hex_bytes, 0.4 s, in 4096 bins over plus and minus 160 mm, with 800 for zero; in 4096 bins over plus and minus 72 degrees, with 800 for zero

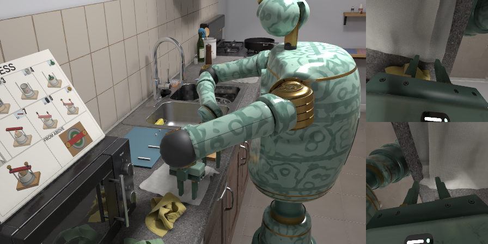R 83 678 1179, 1 100 0, -95 1 31, 41. L -9 694 1011, -1 100 0, 89 1 -46, 39. Base. Camera 726, -1 39 92, 100 4 0

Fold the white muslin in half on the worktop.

84B9A375D7FE7FC6609F98B38266F28017FF65DA50800800800
